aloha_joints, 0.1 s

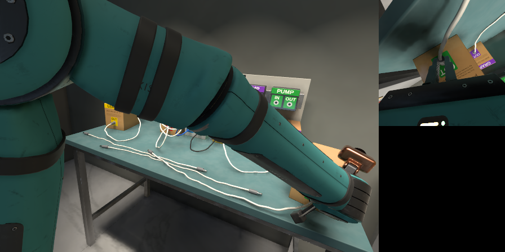R joints 55 7 116 72 36 -74, 583 -529 833, 79 -15 -59, 40 86 32, 13. Base. Camera 8 -289 1198, 91 27 -31, 30 -95 6
[0.962, 0.118, 2.023, 1.257, 0.635, -1.297, 0.12, 0.000, 0.000, 0.000]

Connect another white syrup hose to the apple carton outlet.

[0.935, 0.111, 2.027, 1.256, 0.549, -1.353, 0.00, 0.000, 0.000, 0.001]
